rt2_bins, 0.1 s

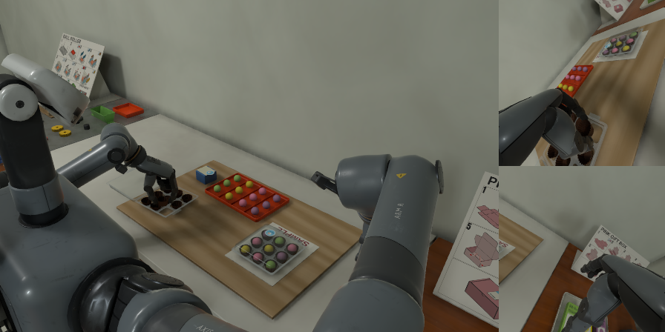R 481 -326 242, -1 0 -100, 99 -13 -1, 96, tips 17 -13 122, 29 106 123, 6 107 125, -18 107 121. L 441 329 67, -1 0 -100, -90 44 1, 15, tips 16 -23 123, 25 -66 125, 6 -44 72, -13 -41 65. Camera -87 -590 750, 60 63 -49, 72 -69 -1

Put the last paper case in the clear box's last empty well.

0 128 128 128 128 128 128 0 128 128 128 128 128 128 128 128 128 128 128 128 128 127 122 128 128 128 222 128 128 128 128 128 128 128 128 128 128 128 128
